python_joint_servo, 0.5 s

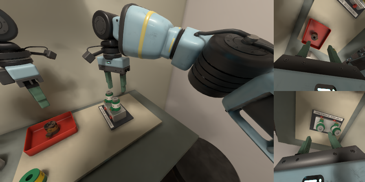R joints 151 -1 -95 49 113 -102 89, 595 4 183, 0 0 -100, 60 80 0, 57. L joints 149 41 -87 86 107 -109 3, 550 254 182, -1 0 -100, -71 -71 1, 58. Torso joints 259. Base. Camera 246 -16 363, 85 -16 -51, -19 -98 0
right.servo_j([2.640, -0.024, -1.655, 0.859, 1.967, -1.783, 1.553])
right.gripper.move(0.057)
left.servo_j([2.596, 0.715, -1.514, 1.493, 1.863, -1.909, 0.054])
left.gripper.move(0.058)
torso.move(0.259)
base.move(0.000, 0.000, 0.000)

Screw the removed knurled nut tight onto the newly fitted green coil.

right.servo_j([2.684, 0.044, -1.682, 0.721, 1.961, -1.873, 1.355])
right.gripper.move(0.080)
